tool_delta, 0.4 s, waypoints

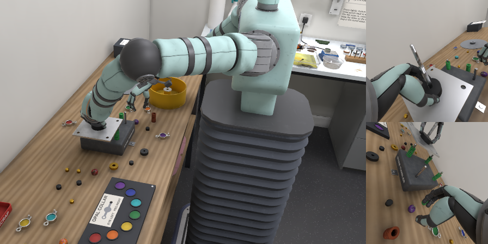R -122 750 1179, 1 100 0, -92 1 -40, 30, tips 13 18 105, 20 61 105, 6 61 105. L -238 679 950, 23 89 39, 86 0 -51, 41, tips 13 -14 105, 20 -67 105, 5 -67 105. Base. Camera 822, 4 57 82, 100 -7 0

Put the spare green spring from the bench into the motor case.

R480568511499500502501t500500500i500501500m500500500 L500500499500500500485t504466489i499518497m500517495 B500500500
